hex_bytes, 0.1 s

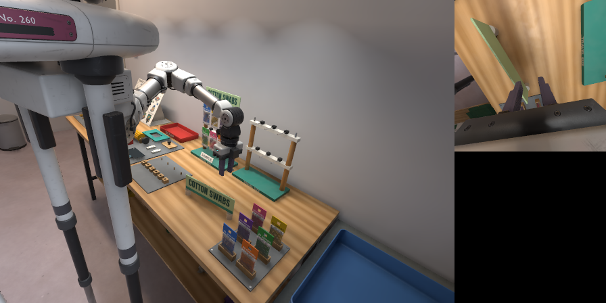R 40 462 747, 0 100 0, 75 0 66, 33. Base. Camera 1404, 4 45 89, 100 -10 0

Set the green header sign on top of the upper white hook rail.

7D1757881800803731B3E800800800
